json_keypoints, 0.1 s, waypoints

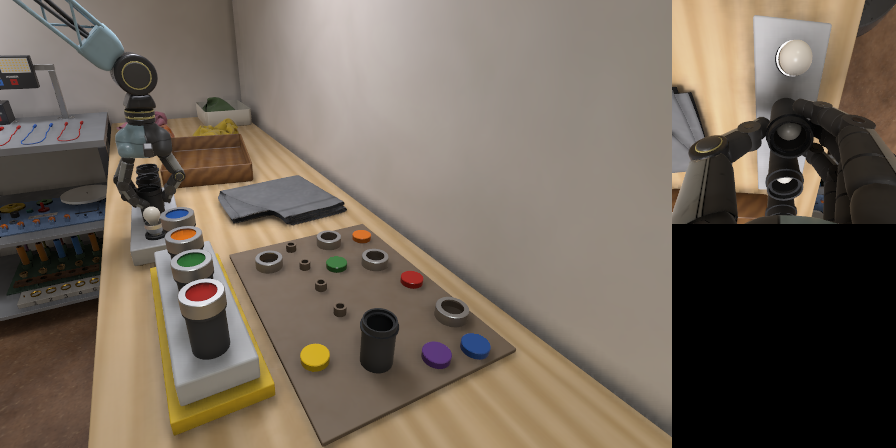R 663 -26 908, -3 4 -100, -54 84 5, 45, tips 0 -29 174, 30 20 176, 0 40 179, -30 23 176. Camera -123 -554 1279, 88 9 -46, 11 -99 2
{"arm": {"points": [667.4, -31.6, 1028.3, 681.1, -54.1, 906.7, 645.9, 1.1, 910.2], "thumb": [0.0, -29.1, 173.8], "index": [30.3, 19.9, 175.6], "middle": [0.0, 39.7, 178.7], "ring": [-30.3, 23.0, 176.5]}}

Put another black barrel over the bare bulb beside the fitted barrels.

{"arm": {"points": [666.9, -32.8, 1024.0, 681.9, -55.8, 902.1, 644.9, 2.8, 906.3], "thumb": [0.0, -31.3, 173.9], "index": [30.3, 21.3, 175.7], "middle": [0.0, 40.7, 177.8], "ring": [-30.3, 24.3, 176.1]}}
